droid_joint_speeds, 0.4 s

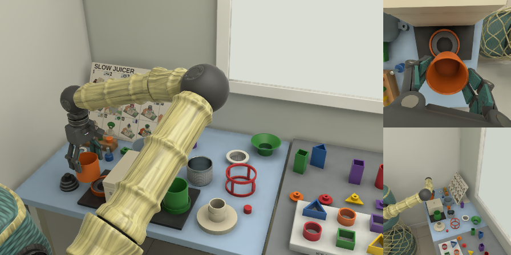R joints 119 17 67 108 -66 -70 9, 624 104 121, 0 0 -100, -95 32 1, 78. Torso joints 504. Base. Camera -293 -594 926, 80 28 -53, 32 -95 -1

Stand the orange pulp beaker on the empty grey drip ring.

[0.00, 0.19, -0.10, 0.13, -0.09, 0.05, 0.00, 0.34, -0.002, 0.000, 0.000, 0.000]
